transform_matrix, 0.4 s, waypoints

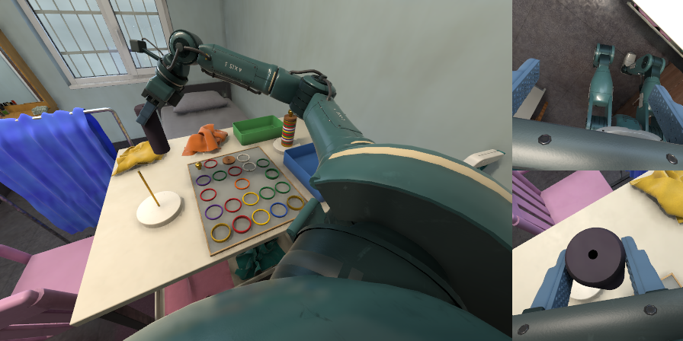R 603 -215 301, 50 51 -70, 72 -70 0, 48. L 351 225 343, 0 0 -100, 0 -100 0, 110. Base. Head -50 41. Camera 84 -65 490, 49 -58 -65, -76 -65 0
right matrix: 0.492 0.715 0.496 0.603 0.504 -0.699 0.508 -0.215 0.710 -0.001 -0.704 0.301; gripper: 0.048
left matrix: 1.000 0.000 0.000 0.351 0.000 -1.000 0.001 0.225 0.000 -0.001 -1.000 0.343; gripper: 0.110
base: 0.000 0.000 0.000
head: -0.868 0.711

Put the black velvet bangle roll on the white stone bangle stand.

right matrix: 0.453 0.765 0.459 0.618 0.537 -0.645 0.544 -0.137 0.712 0.000 -0.702 0.305; gripper: 0.038
left matrix: 1.000 0.000 0.000 0.351 0.000 -1.000 0.000 0.225 0.000 0.000 -1.000 0.343
head: -0.866 0.711
